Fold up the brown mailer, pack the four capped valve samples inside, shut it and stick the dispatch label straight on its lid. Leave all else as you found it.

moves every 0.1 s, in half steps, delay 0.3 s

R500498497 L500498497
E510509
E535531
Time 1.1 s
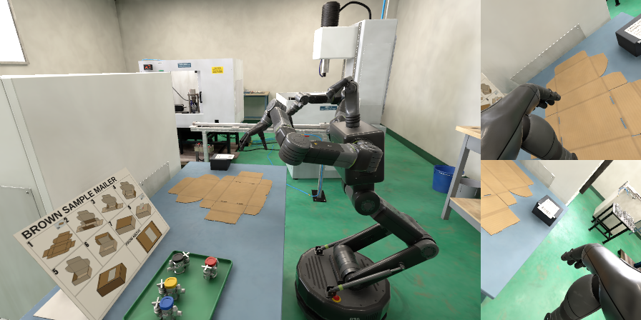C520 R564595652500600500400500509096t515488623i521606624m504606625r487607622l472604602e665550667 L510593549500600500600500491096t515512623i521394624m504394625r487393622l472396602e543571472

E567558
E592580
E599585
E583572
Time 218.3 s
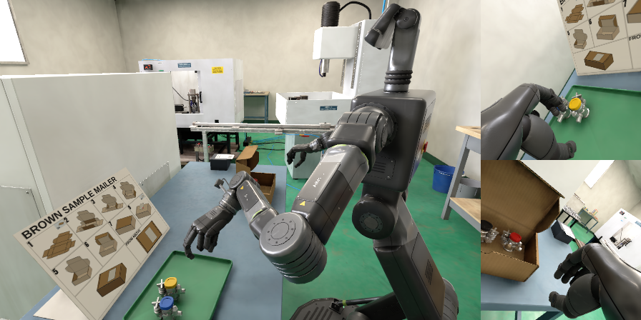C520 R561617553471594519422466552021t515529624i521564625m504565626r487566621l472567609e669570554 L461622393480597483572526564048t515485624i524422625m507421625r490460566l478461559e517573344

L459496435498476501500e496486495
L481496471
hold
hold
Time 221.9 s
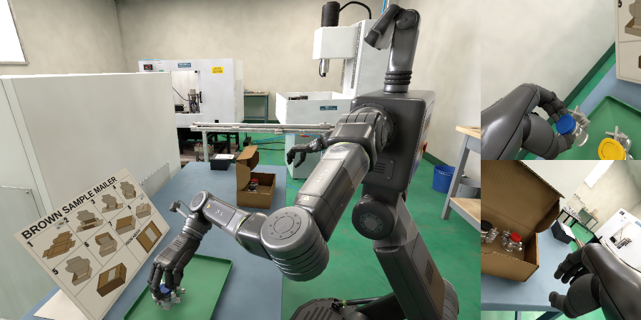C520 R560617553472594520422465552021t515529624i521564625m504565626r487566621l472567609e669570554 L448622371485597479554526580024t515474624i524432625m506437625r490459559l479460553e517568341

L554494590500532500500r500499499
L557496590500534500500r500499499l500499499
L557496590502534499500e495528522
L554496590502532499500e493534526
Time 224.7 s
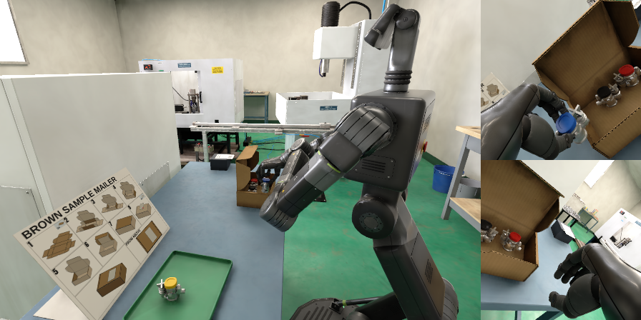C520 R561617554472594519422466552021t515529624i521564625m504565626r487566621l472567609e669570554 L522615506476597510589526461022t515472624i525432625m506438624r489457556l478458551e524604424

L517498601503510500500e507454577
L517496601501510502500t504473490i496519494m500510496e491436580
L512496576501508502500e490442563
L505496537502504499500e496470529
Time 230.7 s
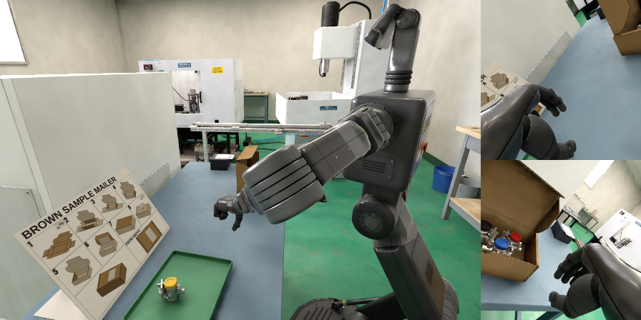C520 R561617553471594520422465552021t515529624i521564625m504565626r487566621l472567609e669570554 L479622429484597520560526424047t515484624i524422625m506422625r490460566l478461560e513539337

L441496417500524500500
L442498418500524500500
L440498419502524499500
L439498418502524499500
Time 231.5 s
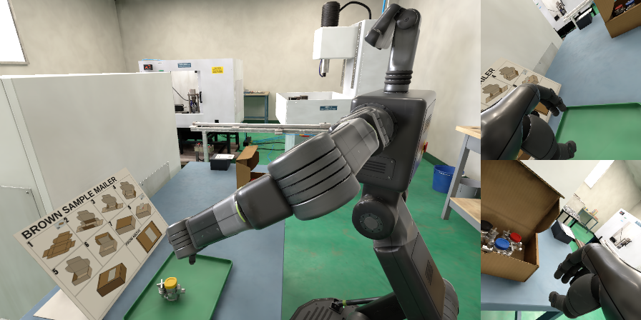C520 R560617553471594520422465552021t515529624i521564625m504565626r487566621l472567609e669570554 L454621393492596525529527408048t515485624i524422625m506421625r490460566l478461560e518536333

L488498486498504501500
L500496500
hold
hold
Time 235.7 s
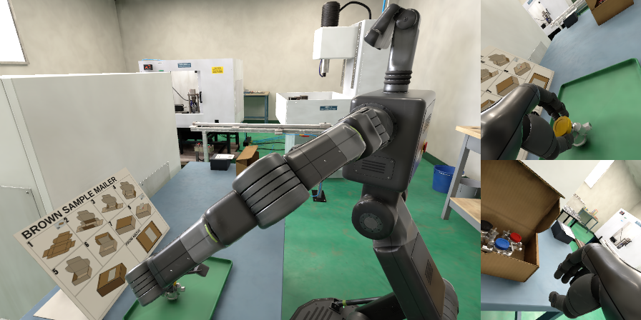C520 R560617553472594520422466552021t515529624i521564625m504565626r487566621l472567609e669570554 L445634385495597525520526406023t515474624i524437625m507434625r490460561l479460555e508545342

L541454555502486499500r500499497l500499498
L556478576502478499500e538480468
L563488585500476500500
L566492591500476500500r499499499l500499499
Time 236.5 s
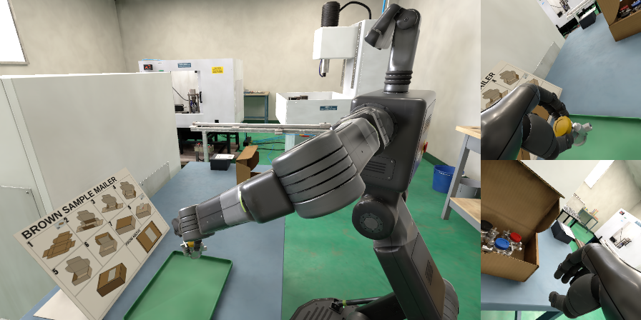C520 R561617553472594520422465552021t515529624i521564625m504565626r487566621l472567609e669570554 L463618408489597523541526413023t515474624i524437625m507434625r490458557l478459552e521533331

L524496538500492500500
L526496541502490499500
L535496551503486500500
L545496564501484502500
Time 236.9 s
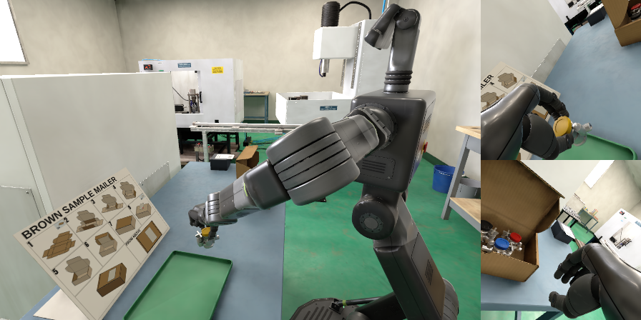C520 R560617553472594520422465552021t515529624i521564625m504565626r487566621l472567609e669570554 L469618417487597522549526417023t515474624i524437625m507434625r490458556l478458551e517529334

L553496573500480500500
L560496581499478498500
L565496587498476501500
L563496585498476501500
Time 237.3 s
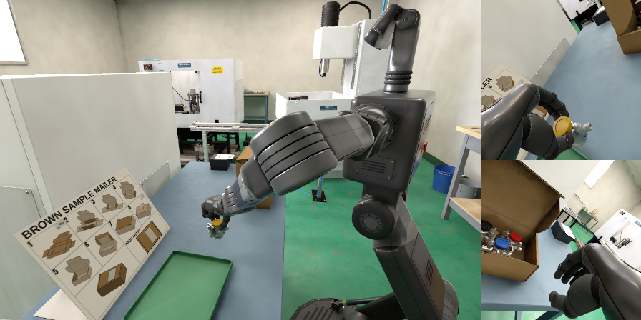C520 R560617553472594520422465552021t515529624i521564625m504565626r487566621l472567609e669570554 L478617430484596522559527424023t515474624i524437625m507434625r490458556l478458551e512532338

L563496588500474500500
L563496588500474500500
L563496588500476500500
L563496588498476501500
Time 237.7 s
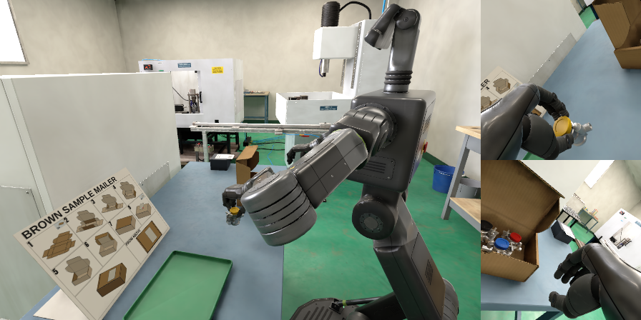C520 R560617553472594520422465552021t515529624i521564625m504565626r487566621l472567609e669570554 L492617448481596518572526435023t515474624i524437625m507434625r490458556l478458551e509563345

L564496589498474501500e526628658
L566494591500474500500e532602666
L561494592500476500500e537574659
L554496593500482500500e539548647
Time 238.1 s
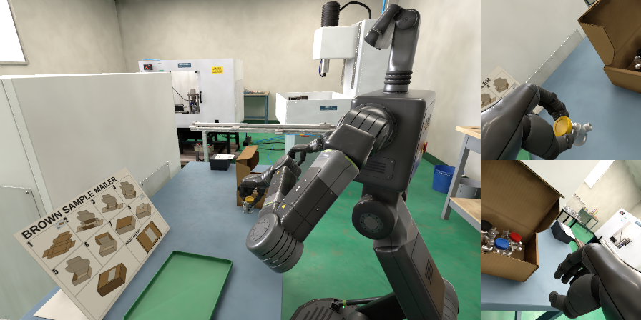C520 R560617553472594520422466552021t515529624i521564625m504565626r487566621l472567609e669570554 L505616466478597514582526449023t515474624i524437625m507434625r490458556l478458551e513595373

L544496596500488500500e538526633
L532498598i498513496e529510616
L525498602500498500500e527498607
L521498603500498500500e529490601
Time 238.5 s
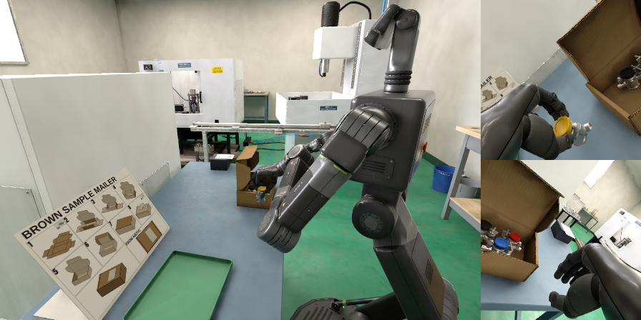C520 R561617554472594519422466552021t515529624i521564625m504565626r487566621l472567609e669570554 L517615486476597511588526461023t515474624i524437625m507434625r490458556l478458551e521607404

L516496604502494499500e532484601
L512498605502490499500e534476600
L508498584502490499500e521472581
L505496543e508480543
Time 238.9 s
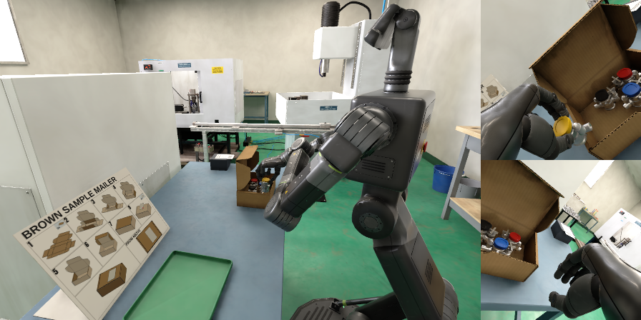C520 R561617554472594519422466552021t515529624i521564625m504565626r487566621l472567609e669570554 L522615509476597509590526464023t515474624i524437625m507434625r490458556l478458551e528605427

hold
hold
hold
L499500498501500502500
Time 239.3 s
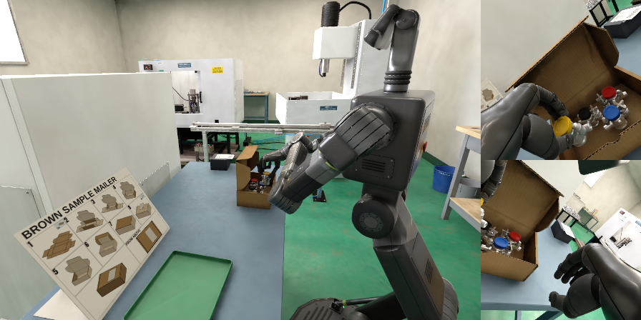C520 R561617554472594519422466552021t515529624i521564625m504565626r487566621l472567609e669570554 L523615520476597508591525468023t515474624i524437625m507434625r490458556l478458551e531601438

L497504500
L487530500
L474562501
L470576502
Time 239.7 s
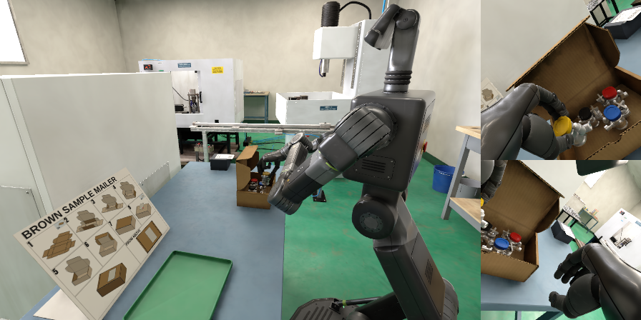C520 R561617554471594519422466552021t515529624i521564625m504565626r487566621l472567609e669570554 L523616520475596509591526468023t515474624i524437625m507434625r490458556l478458551e531601437

L476574502
L485556504e501506492
L493536501
L496524498
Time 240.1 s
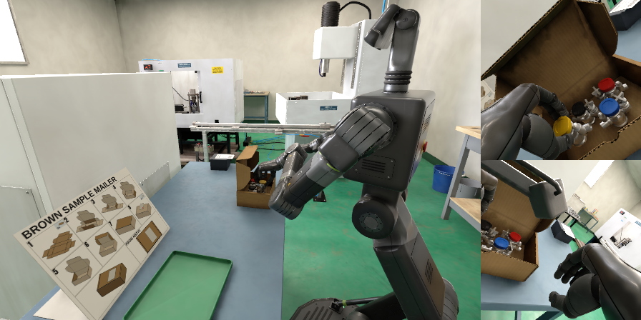C520 R560617554472594519422466552021t515529624i521564625m504565626r487566621l472567609e669570554 L517630521475597508591526468023t515474624i524437625m507434625r490458556l478458551e532604433

L500520497t502476492i498510497m499514494
L500510497t501491498i499504499m499506498
Lt500501500i500499500m500499500
L499498498t500501500
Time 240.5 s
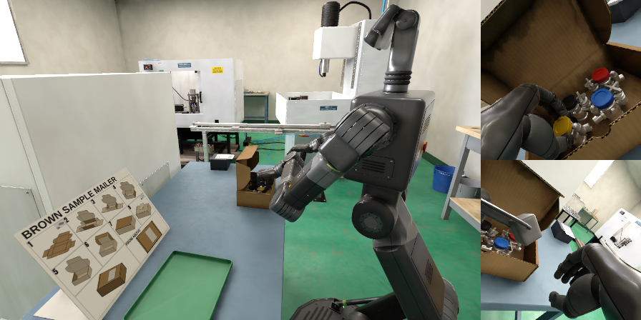C520 R561617554471594519422466552021t515529624i521564625m504565626r487566621l472567609e669570554 L517637521475597509591526468024t515474624i524437625m507434625r490458556l478458551e532605432

Lt500501500i500498500m501498500
Lt500501500i500498500m500498500
Lt500504500i500494500m500495500r500500501l500500501
Lt500505500i500493500m499495500r500500503
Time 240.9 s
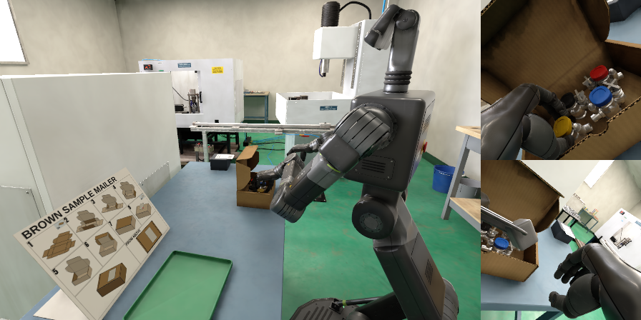C520 R561617554471594519422466552021t515529624i521564625m504565626r487566621l472567609e669570554 L517638522475597509591526468028t515477624i524435625m507432626r490458556l478458551e532605432

Lr500501503l501502505
Lt500504500r500502507l500501503
L500496497l500501502
L502482496r500500504l501502503
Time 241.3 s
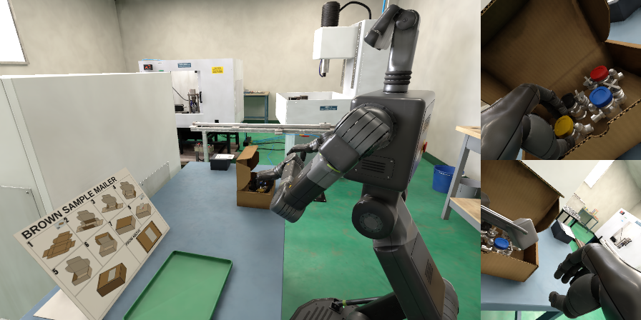C520 R560617554472594519422466552021t515529624i521564625m504565626r487566621l472567609e669570554 L516638522475597509591526468037t515480624i524428625m506427626r490458559l478459553e532605432

L505464496500500500500t499504500i500498500m500498500r500500502
L519444492t499502500i500498500r500500502
R503498500t500499500i500501500l500501500 L533436483t500501500i500497500m500498500l500500501
R516500516505504506500 L526448453500504500500i500497500m500498500e485502476
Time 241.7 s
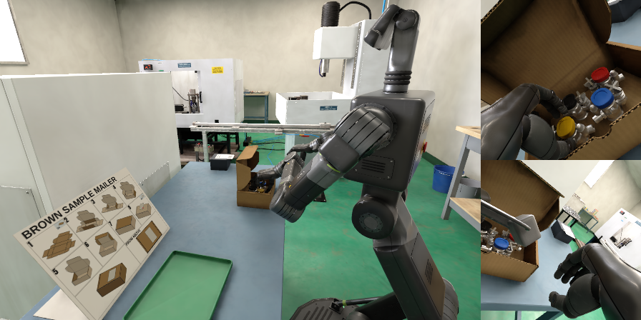C520 R561617554471594519422466552021t515529624i521564625m504565626r487566621l472567609e669570554 L517634521475597509591526468041t515482624i524427625m506426626r490459564l479462557e531605432

R532502536513506513500t500498500i500502500m500501499r500501500 L507470418500510500500t500501500i500497500m500498500l500499501e467510436
R541504546516508516500i500501500l500501500 L490480401e465512417
R544504547516508516500i500501500m500502500r500502500l500502500 L481480399e469508419
R544504549513508515500i500501500r500501500 L474476404499496498500l500500501e472502427
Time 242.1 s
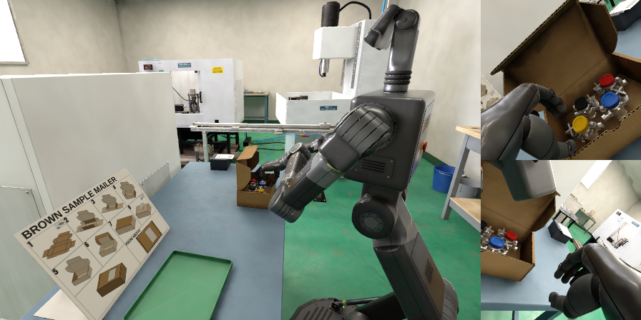C520 R564618558468592524425460552023t515528624i521566625m504566625r487566621l472568609e673568553 L522624512476596510590526465045t515484624i524423625m506423626r490460566l479462559e528606427

R542506551513508515500t500499500i500502500r500501500 L470476411497494500500e475498432
R544506552516510516500m500501500r500501500 L470480436498504501500e473492439
R542508551516510516500t500498500m500501500r500502500l500501500 L473486465500518500500e469484445
R541506549516508516500i500501500m500501500r500501500 L477490485500528500500e466478447
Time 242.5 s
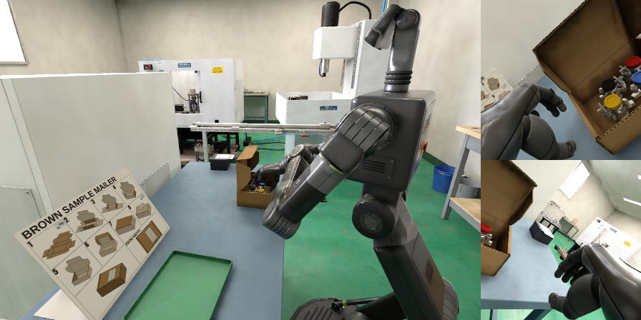C520 R573618569459584535433446552025t515527624i521567625m504567625r487568621l472570609e681562550 L517619492476597510590526466047t515484624i524422625m506423626r490460566l479461560e522606410

R541504549516508516500t500498500i500501500m500502500r500501500l500502500 L482490494500534500500
R541506549516510516500i500501500m500501500r500501500 L482490497500536500500
R540506550514510517500t500498500i500502500m500502500r500502500l500502500 L482490497500536500500
R540506550514508517500i500501500m500501500 L482490497502536499500
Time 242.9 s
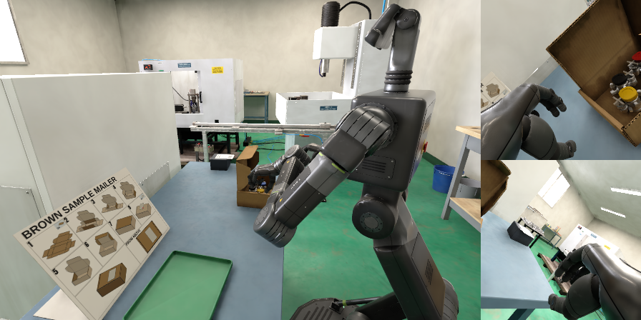C520 R582620580453574547444433549029t515525624i521569625m504569625r487569621l472571609e685558548 L512617488477596514582526449047t515484624i524422625m506422626r490460566l479461560e515602399

R541506549516508516500i500502500m500501500 L482490497503536500500
R542506551516510516500i500501500m500501500r500501500l500501500 L480490498503536500500
R541506549514510514500t501498500i500501500r500501500l500502500 L482490497500536500500
R540506550514510514500i500501500m500501500r500501500 L482490497500536500500
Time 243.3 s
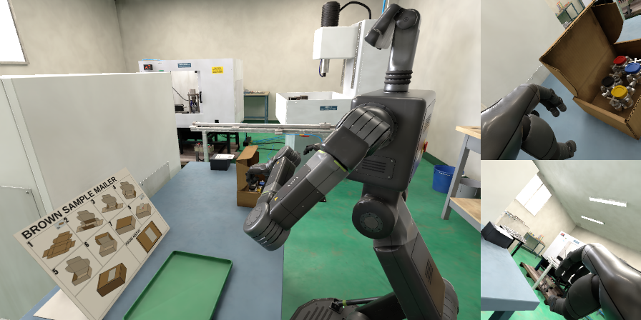C520 R591621592448563558455422544032t514524624i521570625m504570625r487571621l472573609e686559547 L509615487482596519566527430047t515484624i524422625m506422626r490460566l479461560e509595388

R540506550516508516500m500502500r500502500 L480492498502536499500
R541508552514508517500i500501500r500501500 L479492497502536499500
R540506548513508515500 L482490497503534500500e474448469
R524502529511506509500 L487494497502522499500e482464481
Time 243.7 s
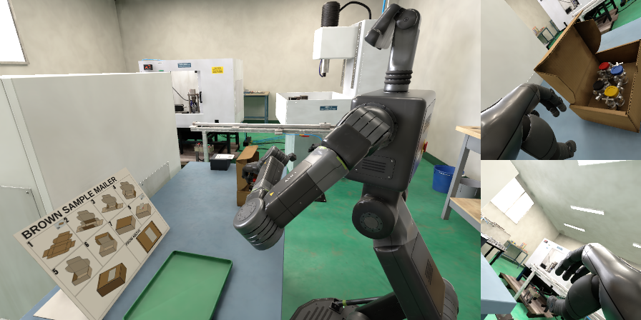C520 R600622603445549567467413537035t515522624i521572625m504572625r487572622l472574609e686564546 L506613488487596524544527415047t515484624i524422625m506422626r490460566l479461560e503586379

L493496498500508500500
R498498501500502500500 L497500497500502500500
hold
R499498498
